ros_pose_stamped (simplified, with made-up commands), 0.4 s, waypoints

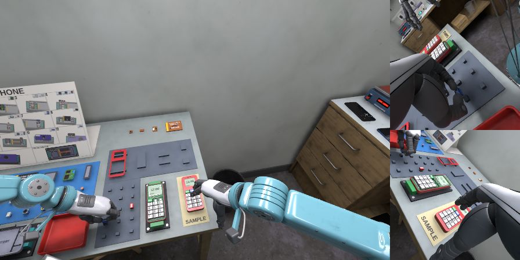R 348 51 908, -11 14 -98, 57 82 6, 96, tips 15 -12 123, 21 106 124, 4 106 125. L 255 345 844, 0 0 -100, -45 89 0, 3, tips 18 -33 107, 19 -58 108, 7 -44 70. Base. Camera 119 22 1455, 68 19 -71, 27 -96 0
right_pose: {position: {x: 0.3483, y: 0.0510, z: 0.9080}, orientation: {x: -0.298, y: -0.950, z: -0.052, w: 0.074}}
right_gripper: {position: 0.0960}
right_thumb: {thumb_x: 0.0150, thumb_y: -0.0120, thumb_z: 0.1231}
right_index: {index_x: 0.0212, index_y: 0.1056, index_z: 0.1242}
right_middle: {middle_x: 0.0040, middle_y: 0.1063, middle_z: 0.1253}
left_pose: {position: {x: 0.2553, y: 0.3451, z: 0.8445}, orientation: {x: -0.231, y: 0.973, z: 0.000, w: 0.002}}
left_gripper: {position: 0.0028}
left_thumb: {thumb_x: 0.0180, thumb_y: -0.0330, thumb_z: 0.1066}
left_index: {index_x: 0.0186, index_y: -0.0580, index_z: 0.1082}
left_middle: {middle_x: 0.0066, middle_y: -0.0435, middle_z: 0.0698}
base: {forward: 0.0000, left: 0.0000, turn_left: 0.000}

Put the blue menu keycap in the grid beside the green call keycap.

right_pose: {position: {x: 0.3482, y: 0.0508, z: 0.9079}, orientation: {x: -0.298, y: -0.950, z: -0.052, w: 0.074}}
left_pose: {position: {x: 0.2967, y: 0.2949, z: 0.8718}, orientation: {x: -0.235, y: 0.972, z: 0.026, w: 0.017}}
left_gripper: {position: 0.0000}
left_thumb: {thumb_x: 0.0183, thumb_y: -0.0384, thumb_z: 0.1039}
left_index: {index_x: 0.0195, index_y: -0.0516, index_z: 0.1051}
left_middle: {middle_x: 0.0066, middle_y: -0.0436, middle_z: 0.0653}
base: {forward: 0.0001, left: 0.0000, turn_left: 0.000}
